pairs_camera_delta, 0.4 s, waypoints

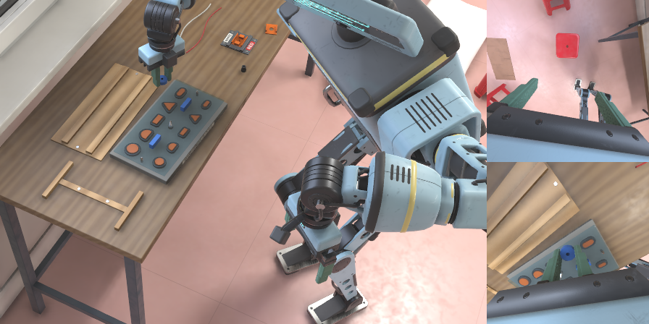R -213 -219 1900, -8 62 78, 77 -46 44, 25. L 116 166 1349, -7 62 78, -44 -72 53, 110. Base. Camera 1456, 7 -62 -78

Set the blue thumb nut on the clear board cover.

R: position x=+20 y=+64 z=-41 rotation rx=+1.0 ry=-9.9 rz=-13.2 grip=-11 | L: position x=+0 y=+0 z=+0 rotation rx=+0.1 ry=+0.0 rz=+0.0 | base forward=+0 left=+0 turn_left=+0.0
